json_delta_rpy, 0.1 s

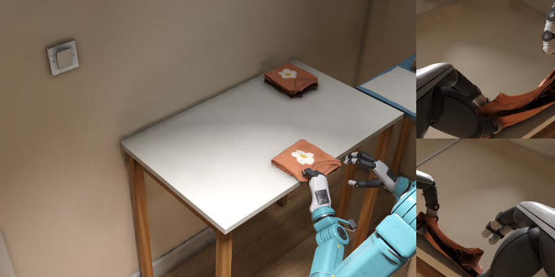R 470 -68 6, 87 39 -31, 30 9 95, 66, tips 15 7 125, 22 87 125, 4 87 126. L 531 55 18, 84 -45 -31, -29 11 -95, 1, tips 15 -35 125, 19 -54 126, 3 -49 127. Base. Camera -210 1088 1097, 61 -52 -60, -65 -76 0

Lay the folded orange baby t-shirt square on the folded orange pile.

{"right": {"position": {"x": 5.2, "y": 1.6, "z": 1.4}, "grip": 0.71}, "left": {"grip": 0.00}}
